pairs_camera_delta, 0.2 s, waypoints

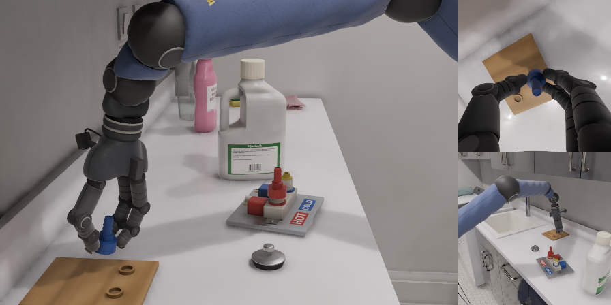R -202 136 921, -21 92 32, 57 -15 81, 27, tips 0 -25 176, 15 25 178, -15 25 178. Base. Camera 469, 0 -96 -29

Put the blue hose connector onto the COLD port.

position x=+35 y=-14 z=+8 rotation rx=+2.5 ry=-3.8 rz=+8.2 grip=-15 thumb thumb_x=+0 thumb_y=+18 thumb_z=-7 index index_x=+0 index_y=-14 index_z=-4 middle middle_x=+0 middle_y=-15 middle_z=-5 | base forward=+0 left=+0 turn_left=+0.0
